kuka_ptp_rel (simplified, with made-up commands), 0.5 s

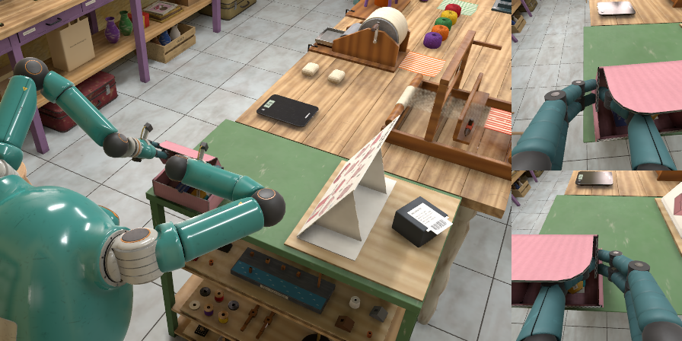R joints 94 57 -74 125 -145 84 -2, 553 -97 997, 79 4 -61, 9 -100 4, 0, tips 0 -8 144, 12 7 146, -12 5 146. L joints 130 53 -119 126 -142 64 27, 549 101 995, 80 -4 -60, -9 -100 -4, 0, tips 0 8 145, 12 -6 146, -12 -6 145. Torso joints 452. Base. Camera -512 -835 2057, 68 37 -63, 50 -87 2

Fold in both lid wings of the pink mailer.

R: PTP_REL {A1 17.04, A2 -4.50, A3 -31.48, A4 5.45, A5 -16.22, A6 1.16, A7 27.23}
R: SET_index({index_x 0.0, index_y -1.7, index_z -0.4})
L: PTP_REL {A1 -6.75, A2 -4.44, A3 -2.44, A4 4.96, A5 -17.61, A6 15.58, A7 10.69}
